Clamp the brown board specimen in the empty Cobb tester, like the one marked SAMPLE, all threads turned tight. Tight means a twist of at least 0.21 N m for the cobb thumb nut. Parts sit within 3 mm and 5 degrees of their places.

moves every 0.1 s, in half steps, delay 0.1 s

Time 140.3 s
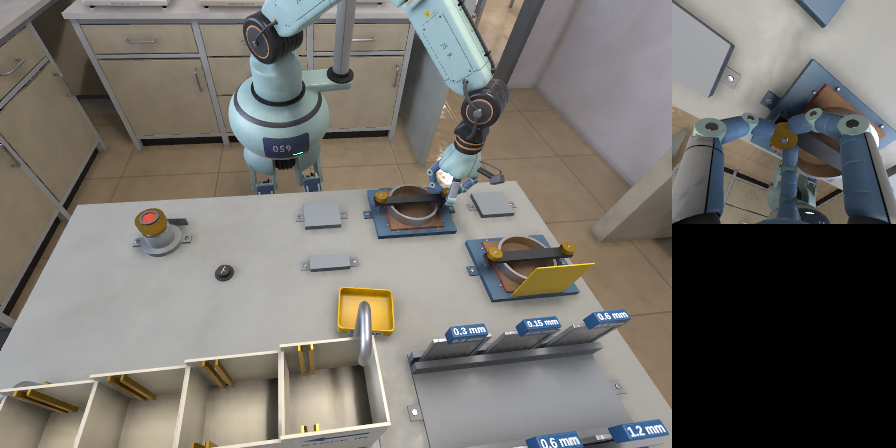C550 R576645397500600500402500478021t500482631i517503632m488515631e518531437

Rt500498500i502501500m499501500
Rt500496500i503502500m497502500
R499492501t500492500i506507500m492501500
R499480501i506508500m491499501
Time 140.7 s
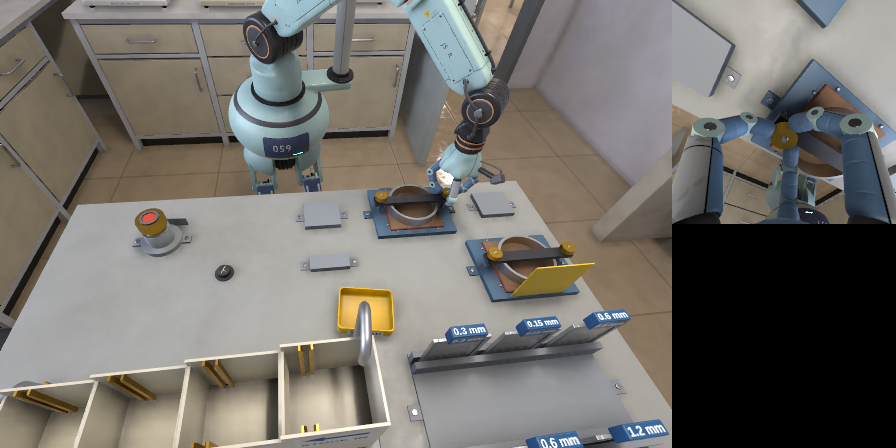C550 R576645397500600500403500477025t500480632i520503632m487517632e518531437

R492472500499494499500t500497501i502508500m493497501
R479472497499480499500
R462478494500456500500i498502500
R449484493500424500500m499499500
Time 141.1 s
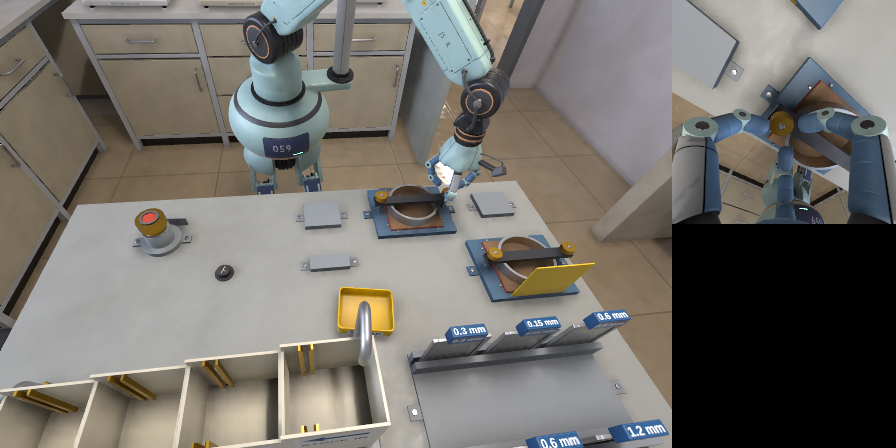C550 R574640397500600499404500471037t500474633i524512632m478514633e515527438

R439492492500400500500
R435496491500388500500
R433498493501386501500
R436498492499386501500
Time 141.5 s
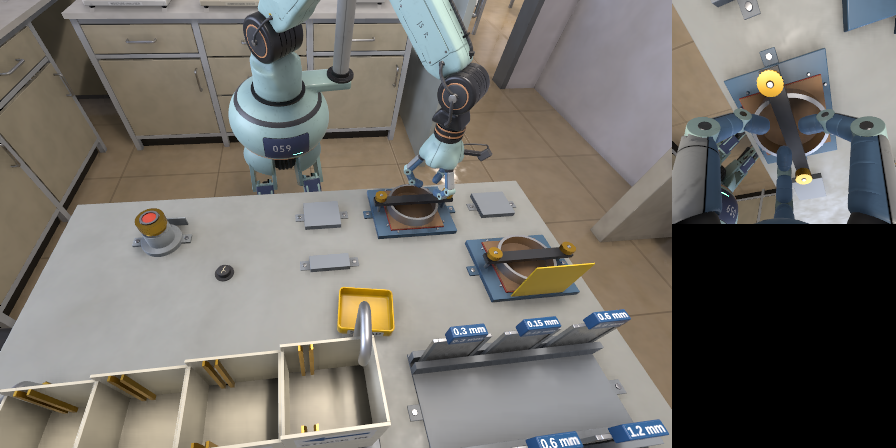C550 R561637395501600500444500417036t500474633i523513632m478513633e508521439

R433500493499384501500
R433502493500384500500
R436504492500388500500
R442506492500398500500
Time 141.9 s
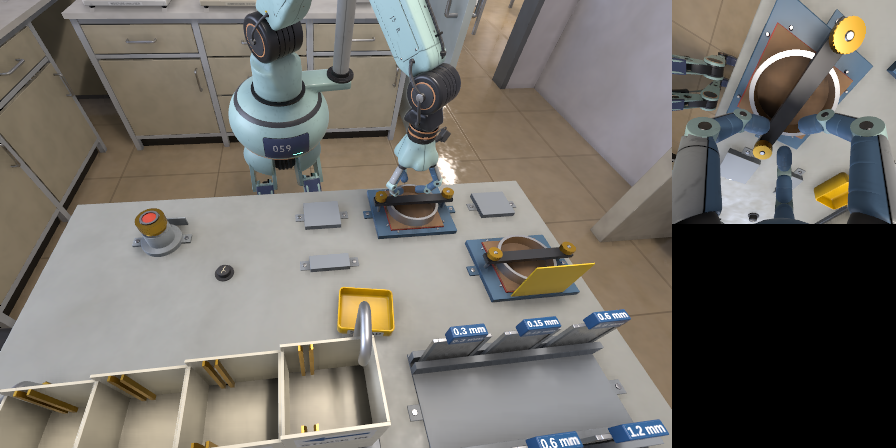C550 R547637394501600500526500404036t500474633i523513632m478513633e500517439

R449510493500416503500
R459516494500446503500
R472522495500472500500
R486528498500490500500
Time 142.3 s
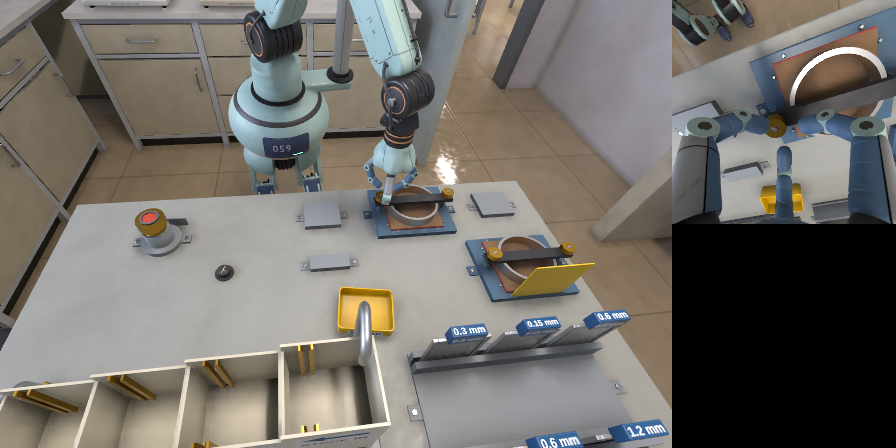C550 R537639392500600500575500433036t500474633i523513632m478513633e495515438

R497524500
R501516501
Rt500510500i491495500m509494500
Rt500504498i494497497m505496497
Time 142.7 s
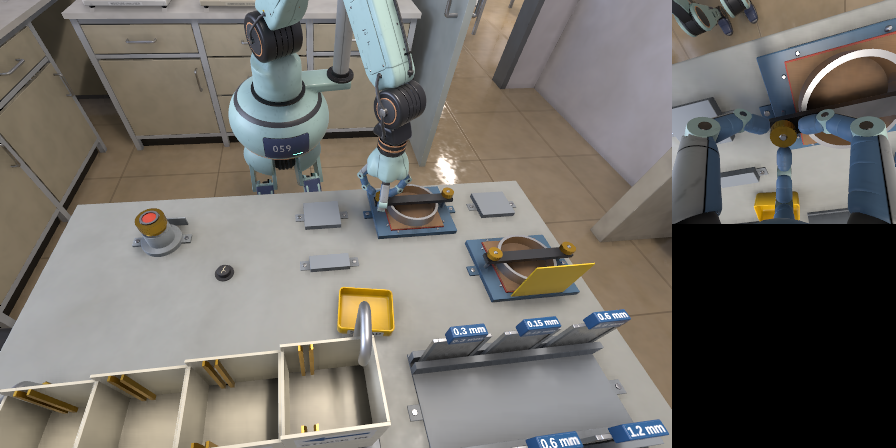C550 R534644392500600500580500440036t500474633i523513632m478513633e496517436

Rt500503500i497499500m503498500
Rt500499499i499499499m501499499
Rt500506497i490494495m510494495
R500500500t500512492i483490488m518490488
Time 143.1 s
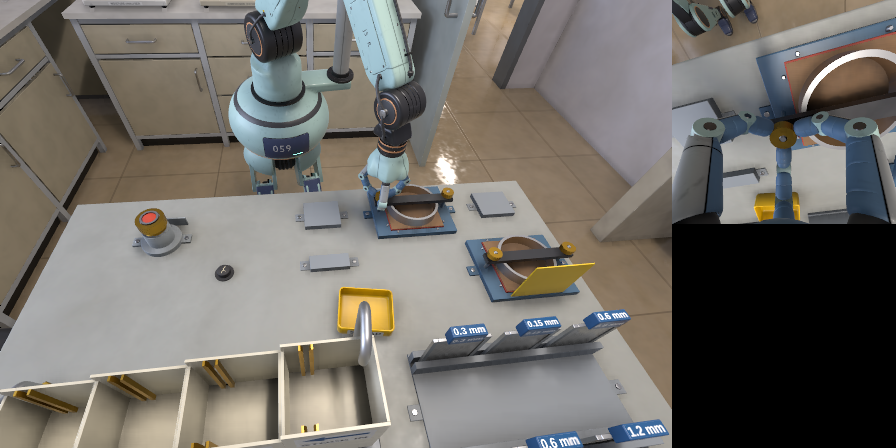C550 R534645392500600500580500439025t500479632i518510632m482510632e496517436

Rt500515490i480489484m520489484
Rt500514491i481489485
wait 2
R500500500500544500500
R500500500500588500500
R501500501500604500500
